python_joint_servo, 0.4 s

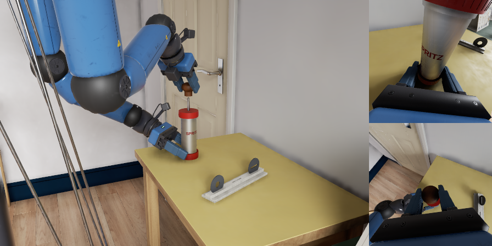R joints -45 2 110 -9 -73 -167, 458 113 226, 55 33 -77, 52 -85 0, 40. L joints 14 -4 63 77 -59 67, 453 116 20, 53 -73 -42, -81 -59 0, 59. Torso joints 830. Camera -35 -749 421, 46 84 -30, 87 -49 -2
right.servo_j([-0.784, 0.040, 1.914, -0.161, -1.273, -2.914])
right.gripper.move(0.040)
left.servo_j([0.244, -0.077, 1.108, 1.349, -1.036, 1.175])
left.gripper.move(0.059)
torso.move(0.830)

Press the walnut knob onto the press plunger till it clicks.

right.servo_j([-0.784, 0.034, 1.906, -0.163, -1.260, -2.910])
right.gripper.move(0.026)
left.servo_j([0.244, -0.077, 1.108, 1.349, -1.037, 1.178])
left.gripper.move(0.043)
